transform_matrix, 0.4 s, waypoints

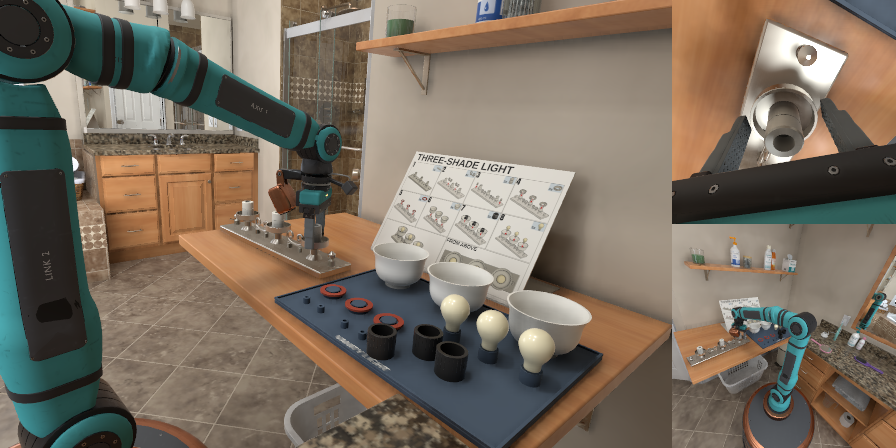R 502 268 868, 0 0 -100, -47 -88 0, 77. Base. Camera 299 -630 1156, 26 93 -26, 96 -26 5
matrix: 0.881 -0.473 -0.004 0.502 -0.473 -0.881 -0.002 0.268 -0.002 0.004 -1.000 0.868; gripper: 0.077
base: 0.000 0.000 0.000

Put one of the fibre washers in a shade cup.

matrix: 0.881 -0.473 -0.003 0.502 -0.473 -0.881 -0.003 0.256 -0.001 0.004 -1.000 0.918
